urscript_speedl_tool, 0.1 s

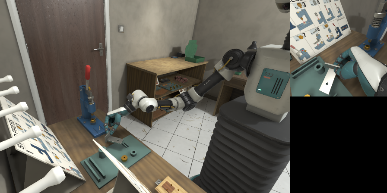R -140 481 595, -15 75 -64, -97 2 25, 0, tips 15 38 124, 24 53 125, 4 52 125, -10 41 57, -21 40 52. Base. Camera 559, 3 42 90, 100 -7 0

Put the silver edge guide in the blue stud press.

speedl(in_tool([-0.060, 0.094, -0.060, -0.42, 0.08, 0.58]), a=5)
rq_move(255)
set_thumb([0.000, 0.000, 0.000])
set_index([0.000, 0.000, 0.000])
set_middle([0.000, 0.000, 0.000])
set_ring([0.000, 0.000, 0.000])
set_little([0.000, 0.000, 0.000])
set_base([0.000, 0.000, 0.00])
